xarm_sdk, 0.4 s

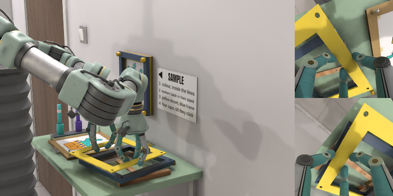R 453 -252 66, 0 0 -100, -21 98 0, 32, tips 0 -29 146, 16 12 146, -20 13 145. L 415 -77 65, 0 1 -100, -21 98 1, 34, tips 0 28 146, 19 -14 146, -20 -13 146. Base. Camera -121 -1350 545, 48 85 -23, 87 -50 -1
right.set_servo_cartesian([453.2, -251.7, 65.7, 179.9, 0.3, -167.7])
right.set_gripper_position(191)
right.move_thumb(0.0, -28.8, 146.1)
right.move_index(15.6, 11.8, 145.8)
right.move_middle(-19.7, 12.7, 145.1)
left.set_servo_cartesian([415.3, -77.4, 64.5, 179.6, 0.0, -168.0])
left.set_gripper_position(203)
left.move_thumb(0.0, 27.5, 146.4)
left.move_index(18.9, -13.6, 146.3)
left.move_middle(-20.2, -13.0, 145.7)
base.move(0.0, 0.0, 0.0)

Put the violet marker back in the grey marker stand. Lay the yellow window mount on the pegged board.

right.set_servo_cartesian([448.2, -179.9, 69.8, 179.8, 0.2, -171.1])
right.set_gripper_position(100)
right.move_thumb(0.0, -16.9, 142.1)
right.move_index(7.2, 0.1, 140.4)
right.move_middle(-13.7, 3.6, 142.1)
left.set_servo_cartesian([420.8, -2.3, 67.9, 179.6, 0.0, -171.3])
left.set_gripper_position(113)
left.move_thumb(0.0, 16.6, 142.9)
left.move_index(10.7, -0.8, 141.1)
left.move_middle(-13.0, -4.3, 141.7)
base.move(0.0, -0.2, 0.0)
